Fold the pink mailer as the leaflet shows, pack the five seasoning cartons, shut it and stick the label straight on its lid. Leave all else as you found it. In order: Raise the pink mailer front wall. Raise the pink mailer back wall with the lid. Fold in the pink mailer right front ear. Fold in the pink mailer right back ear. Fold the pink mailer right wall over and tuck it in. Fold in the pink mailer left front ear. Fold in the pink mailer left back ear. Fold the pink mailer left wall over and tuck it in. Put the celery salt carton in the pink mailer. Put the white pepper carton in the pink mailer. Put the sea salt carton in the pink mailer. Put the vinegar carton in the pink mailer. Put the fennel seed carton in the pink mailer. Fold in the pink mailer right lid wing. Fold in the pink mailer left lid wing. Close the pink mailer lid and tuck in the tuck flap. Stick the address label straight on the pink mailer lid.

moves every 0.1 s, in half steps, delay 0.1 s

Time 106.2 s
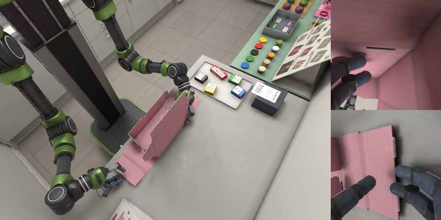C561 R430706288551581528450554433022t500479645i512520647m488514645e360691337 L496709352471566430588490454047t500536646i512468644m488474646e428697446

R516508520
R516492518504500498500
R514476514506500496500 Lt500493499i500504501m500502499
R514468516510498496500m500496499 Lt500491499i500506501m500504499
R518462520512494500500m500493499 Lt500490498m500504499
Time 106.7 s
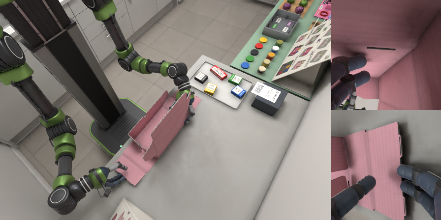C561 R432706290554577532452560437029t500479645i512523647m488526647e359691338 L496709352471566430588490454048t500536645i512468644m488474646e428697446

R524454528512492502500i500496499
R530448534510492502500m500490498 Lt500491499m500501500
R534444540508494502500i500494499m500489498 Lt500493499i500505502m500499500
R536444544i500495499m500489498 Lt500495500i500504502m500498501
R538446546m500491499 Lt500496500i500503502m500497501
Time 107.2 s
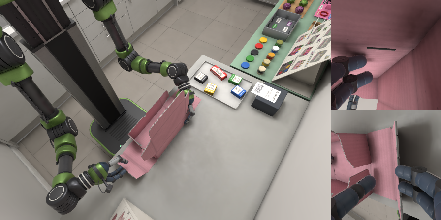C561 R436695295552576539453563438025t500479645i512519646m488521646e362690335 L496709352471566430588490454046t500535645i512468644m488476645e428697446

R538450548 Lt500497500i500502502
R538454550i500502501 Lm500498500
R540458552m500499500
R542464554 Lt500495499i500503502
R544472556m500501500 Lt500493499i500504502m500502500
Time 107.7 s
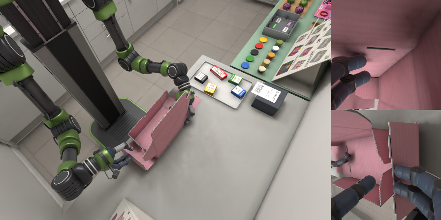C561 R445684306551576540454564438022t500479645i512520646m488516646e366690338 L496709352471566430588490454048t500536645i512468644m488473646e428697446

R542480554i500501500 Lt500491499i500506502m500503500
R538486548m500502500 Lm500504499
R536492546
R534496546m500502500 Lt500493499i500505502m500500499
R534502546m500502501 Lt500495500i500504502m500498501
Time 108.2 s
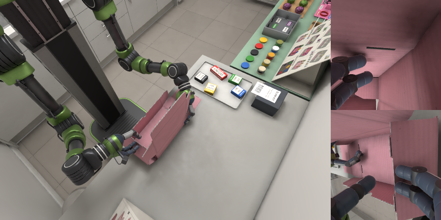C561 R452681316551576540454564438024t500479645i512520647m488518646e368691341 L496709352471566430588490454046t500535645i512468644m488477645e428697446

R534508544m500502501 Lt500496500i500503502m500497501
R534516542m500503501 Lt500497500i500502502m500497501
R532524540 Lm500497500
R528534534m500503501
R524540528 Lm500499500
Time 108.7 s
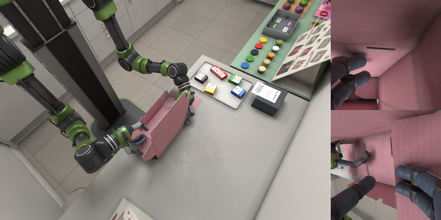C561 R458683325551576540454564439024t500479645i512520647m488519646e368692345 L496709352471566430588490454048t500536646i512468644m488473646e428697446

R516540520m500504501 Lt500494499i500503502m500501500
R510534512 Lt500493499i500504502m500503500
R506522506 Li500505502
hold
Rm500504501 Lt500495499i500504502m500499500
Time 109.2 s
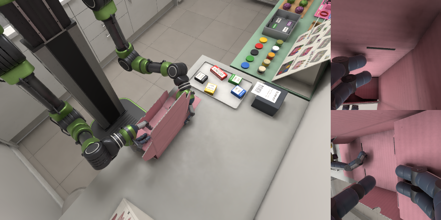C561 R461690328551576540454564439025t500479645i512520647m488520646e367693349 L496709352471566430588490454047t500535646i512468644m488475646e428697446

R502504500 Lt500496499i500503502
Rm500503501 Li500502502m500498500
Lt500496500
Lt500495500i500503502
Rt500498500i500502500m500504501 Lt500493499i500504502m500501500
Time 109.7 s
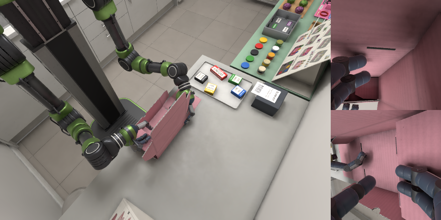C561 R461690328551576540454564439025t500479645i512520647m488521647e367693349 L496709352471566430588490454048t500536646i512468644m488473646e428697446

R498490494502500498500t500490500i500510500m500513500 Lm500502500
R494472486t500482500i500518500m500524499
R484460468504500496500t500476500i500524500m500535497 Lt500494499m500501500
R474460450506502494500t500474500i500527500m500542495 Lt500495499i500503502m500499500
R464468436506502492500m500537494 Lt500496499
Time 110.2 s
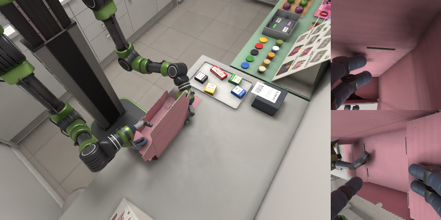C561 R459685325552575541455565440068t500458646i512541647m488545646e367693347 L496709352471566430588490454047t500536645i512468644m488475646e428697446

R458480426506502492500m500527494 Li500502502m500498500
R458496424506504490500m500514496 Lm500499500
R460510422506506488500m500498502 Lt500494500i500504502m500501500
R464526428506508486500m500484505 Lt500492499i500505501m500502499
R472542436504510486500m500481506
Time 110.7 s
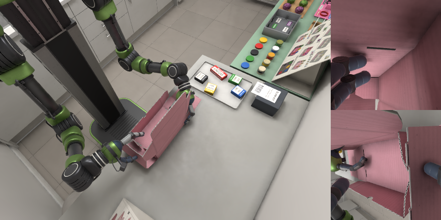C561 R450684308560567543458572445102t500444646i512556647m488570643e365691340 L496709352471566430588490454047t500536645i512468644m488474646e428697446

R486560454506510486500
R498572474506510486500m500492502 Lt500493499i500504502
R508570496506508486500 Lt500494499
R514560512504508488500m500498500 Lm500499501
R520532524506508488500
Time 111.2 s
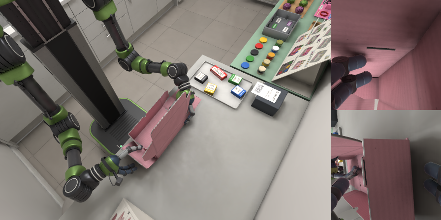C561 R449696302569559542463578450095t500444646i512556647m488556647e361693342 L496709352471566430588490454047t500535645i512468644m488475645e428697446

R526504534508508488500
R526478536510508486500
R526464536512510484500 Lt500495499
R524460534514510482500 Li500503502
R526464536516512480500 Lm500499500
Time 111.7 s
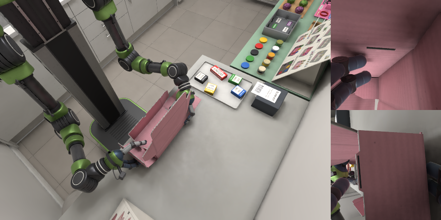C561 R454694309577549541468585458095t500444646i512556647m488556647e359695349 L496709352471566430588490454047t500536645i512468644m488474646e428697446

R524470534514510482500 Lm500500499
R522480530512508486500 Li500504502
R516486520 Lt500493499m500501500
R510494510504502494500m500496501 Lt500492499i500505502m500502500
Rm500494501 Lt500491499i500506502
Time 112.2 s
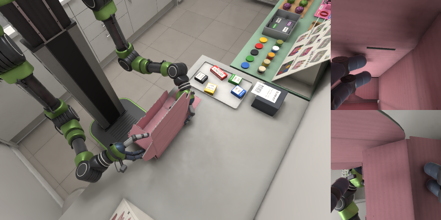C561 R458689314584538540474591467097t500444646i512556647m488560646e356696355 L496709352471566430588490454047t500536645i512468644m488475646e428697446

Rm500493501 Lt500492499
R502500502m500492501 Lt500493499i500505502m500499500
Rm500492501 Lt500495500i500504502
Rm500491501 Lt500496500i500503502m500498501
hold
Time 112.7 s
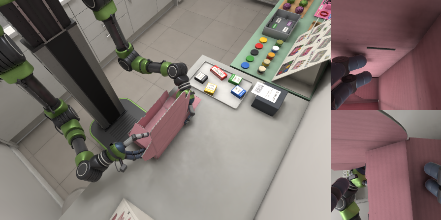C561 R458688315584537540475591467096t500444646i512556647m488558646e356696355 L496709352471566430588490454047t500535645i512468644m488475646e428697446

R504500502502502500500t500505500i500496500
R504500502502504498500m500493501 Li500502502m500499500
R502500502502506496500t500505500i500495500m500494500 Lt500496499
R500502500502506494500t500505500i500495500
R500506500502508494500t500505500i500495500
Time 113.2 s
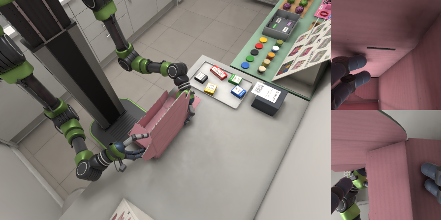C561 R458688315585536538476592468088t500449646i512551647m488557646e355696356 L496709352471566430588490454048t500536645i512468644m488473646e428697446

R500510500498508496500t500505500i500495500m500493501 Lt500494500i500503502m500501500
R500512500494510500500t500505500i500495500m500493501 Lt500493499i500504501m500502499
R502514502490512502500t500505500i500495500m500493501 Li500504502
R504514504488512502500t500505500i500495500m500494501
R504514504488512502500t500505500i500495500m500494500 Lt500494499
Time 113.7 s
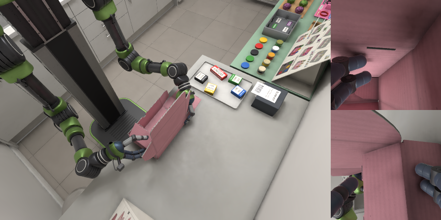C561 R457690314588536530474591466074t500456646i512544647m488551646e353697359 L496709352471566430588490454047t500535645i512468644m488475646e428697446

R504514504484512504500t500505500i500495500m500495500 Lm500499500
R504516506478512508500t500505500i500495500m500495500 Lt500495499i500503502
R506516508470512514500t500505500i500495500m500494500
R506518510464512518500t500505500i500495500m500499500 Lt500494499i500504502
R508518510458512520500t500505500i500495500 Lt500493499m500501500
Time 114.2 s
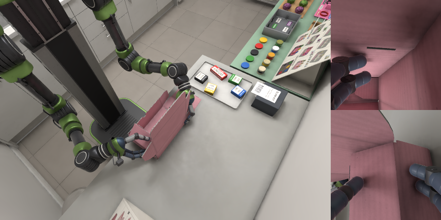C561 R458693315588545516466582455060t500464646i512537647m488545646e350697363 L496709352471566430588490454047t500536645i512468644m488474645e428697446

R506520510454510522500t500505500i500495500 Lt500492499i500505502
R506522508452510526500t500505500i500495500
R506524508450508528500t500505500i500495500 Lm500501500
R506526508446506530500t500501500i500495500 Lt500493499
R506526506442506532500t500499500i500495500 Lt500494499i500504501
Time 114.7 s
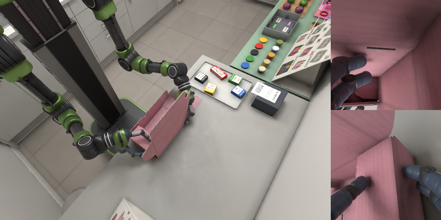C561 R459698316579561491450555433051t500470646i512530647m488545646e347698367 L496709352471566430588490454046t500535645i512468644m488475645e428697446

R506528506440504534500i500495500 Lm500499500
R506528506438502536500i500495500 Li500503502
R504526502444502532500i500495500 Lt500495499
R500520500456502524500i500495500
R498516496472502512500i500495500 Lt500494499i500504502
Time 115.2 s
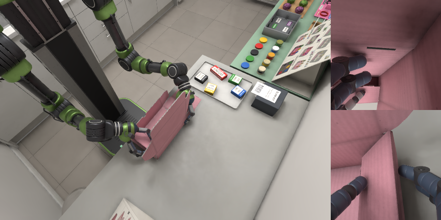C561 R459703317563567461440510420050t500467646i512523647m488545646e346698369 L496709352471566430588490454047t500536645i512468644m488475645e428697446

R496514494484500504500t500512497i500493497m500491500 Lt500493499m500501500
R494516492490500498500t500525492i500484494m500481498 Lt500491499i500505502m500502500
R494516490492500496500t500536486i500477490m500472496
R492516488494500496500m500479496 Lt500492499m500501500
R490516486494500496500t500533487i500477490m500489498 Lt500494499i500504501m500499500
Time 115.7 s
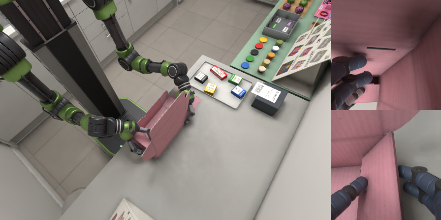C561 R459704317564562454440501420036t500469644i512520646m488524644e344698370 L496709352471565430588490454046t500535645i512468645m488476645e428697446

R488514484m500496499 Lt500495499i500503501m500498500
R488514484496502500500 Lt500496500i500502502m500497501
R488514484492502504500i500478491 Lt500497500
R490514484486502512500 Lt500496500
R492514484482502516500m500498500 Lt500495499
